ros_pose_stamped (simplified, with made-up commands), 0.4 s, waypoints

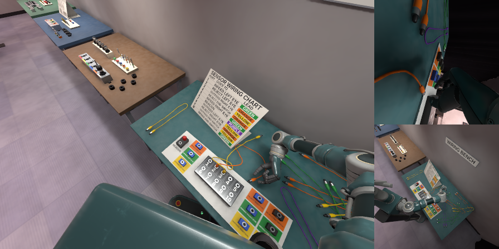R 357 -275 52, -47 62 -62, -79 -61 0, 12, tips 15 28 124, 15 66 125, 7 43 74, -10 40 66, -22 39 60. Base. Head 19 56. Camera 121 18 729, 52 18 -83, 33 -94 0
pose: {position: {x: 0.3571, y: -0.2747, z: 0.0522}, orientation: {x: -0.809, y: 0.397, z: 0.388, w: 0.193}}
gripper: {position: 0.0116}
thumb: {thumb_x: 0.0147, thumb_y: 0.0279, thumb_z: 0.1243}
index: {index_x: 0.0154, index_y: 0.0656, index_z: 0.1250}
middle: {middle_x: 0.0067, middle_y: 0.0433, middle_z: 0.0737}
ring: {ring_x: -0.0099, ring_y: 0.0401, ring_z: 0.0659}
little: {little_x: -0.0217, little_y: 0.0394, little_z: 0.0597}
base: {forward: 0.0000, left: 0.0000, turn_left: 0.000}
head: {pan: 0.334, tilt: 0.984}

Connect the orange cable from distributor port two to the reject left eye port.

pose: {position: {x: 0.3573, y: -0.2747, z: 0.0098}, orientation: {x: -0.802, y: 0.409, z: 0.401, w: 0.168}}
gripper: {position: 0.0115}
thumb: {thumb_x: 0.0148, thumb_y: 0.0279, thumb_z: 0.1243}
index: {index_x: 0.0153, index_y: 0.0654, index_z: 0.1250}
middle: {middle_x: 0.0066, middle_y: 0.0433, middle_z: 0.0739}
little: {little_x: -0.0216, little_y: 0.0394, little_z: 0.0598}
base: {forward: 0.0001, left: 0.0000, turn_left: 0.000}
